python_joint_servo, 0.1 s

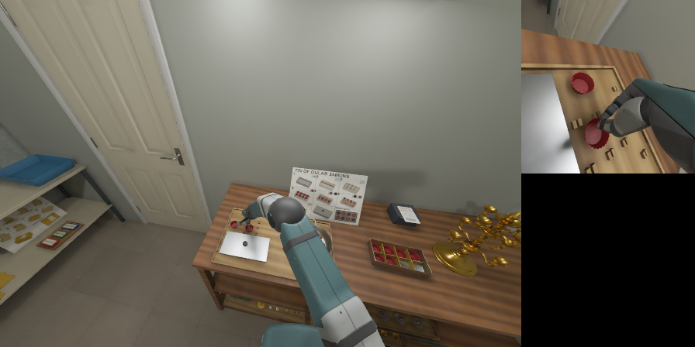R joints -35 67 75 8 0, 596 390 34, -10 -6 -99, 82 56 -12, 0, tips 15 39 124, 16 55 126, 6 43 74. Torso joints 747. Base. Camera 23 190 890, 76 16 -62, 21 -98 0
arm.servo_j([-0.606, 1.164, 1.314, 0.136, 0.005])
arm.gripper.move(0.000)
arm.move_thumb(0.015, 0.039, 0.124)
arm.move_index(0.016, 0.055, 0.126)
arm.move_middle(0.006, 0.043, 0.074)
torso.move(0.747)
base.move(0.000, 0.000, 0.000)

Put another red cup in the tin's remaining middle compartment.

arm.servo_j([-0.607, 1.171, 1.311, 0.140, 0.005])
arm.move_thumb(0.015, 0.041, 0.124)
arm.move_index(0.016, 0.051, 0.126)
base.move(0.000, 0.000, 0.001)
